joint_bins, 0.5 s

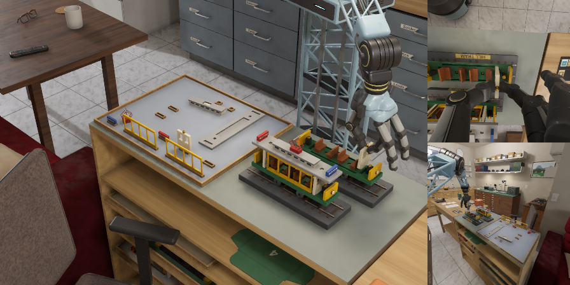R joints -47 64 24 57 -23 63 -34, 533 751 1011, -1 2 -100, -21 98 2, 2, tips 0 -17 175, 30 94 176, 0 8 177, -30 95 176. Torso joints 632. Camera 1610 1631 1957, -45 -69 -57, -83 56 -2

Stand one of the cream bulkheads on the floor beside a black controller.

130 128 129 130 129 123 128 0 128 128 128 128 128 128 128 128 128 128 128 128 128
